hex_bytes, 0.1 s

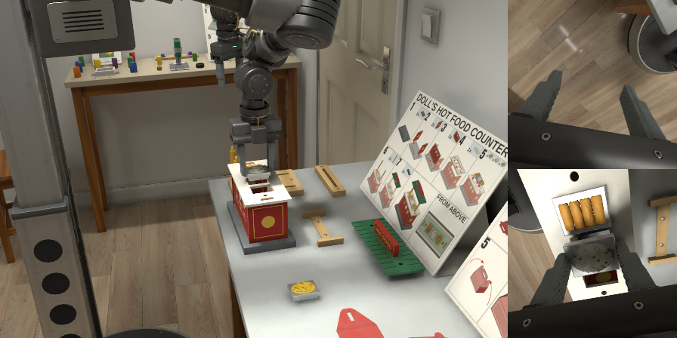R -15 533 1159, 0 100 0, 98 0 22, 53. L -88 450 1611, 0 100 0, -66 0 -76, 68. Base. Camera 691, -2 42 91, 100 4 0

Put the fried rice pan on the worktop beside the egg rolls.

8008008008008008009BA80080080080080080061C800800800
